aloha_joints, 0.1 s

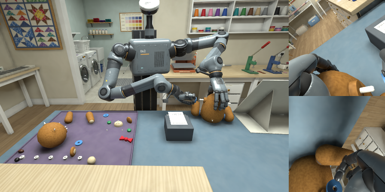R joints 25 28 -52 124 53 -48 -144, 443 161 115, 55 84 0, -58 38 -73, 13, tips 17 25 108, 26 65 110, 6 45 64, -14 43 57. L joints 63 98 -82 139 48 -44 67, 497 231 112, -2 -3 -100, -98 18 2, 95, tips 11 11 122, 28 -98 125, 6 -103 125, -17 -97 121. Torso joints 624. Base. Camera 1068 -289 469, -88 21 -42, 24 97 -2
[1.104, 1.713, -1.432, 2.422, 0.833, -0.776, 1.169, 0.99, 0.011, 0.011, 0.122, 0.028, -0.098, 0.125, 0.006, -0.103, 0.125, -0.017, -0.097, 0.121, 0.435, 0.485, -0.912, 2.171, 0.930, -0.844, -2.517, 0.13, 0.017, 0.025, 0.108, 0.026, 0.065, 0.110, 0.006, 0.045, 0.064, -0.014, 0.043, 0.057, 0.624, 0.000, 0.000, 0.000]

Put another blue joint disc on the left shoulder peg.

[1.092, 1.698, -1.440, 2.404, 0.817, -0.761, 1.168, 0.83, 0.018, -0.049, 0.120, 0.027, -0.069, 0.127, 0.006, -0.085, 0.124, -0.017, -0.091, 0.122, 0.440, 0.486, -0.908, 2.163, 0.943, -0.842, -2.523, 0.00, 0.019, 0.036, 0.103, 0.025, 0.053, 0.104, 0.006, 0.045, 0.065, -0.014, 0.043, 0.056, 0.623, 0.000, 0.000, 0.000]
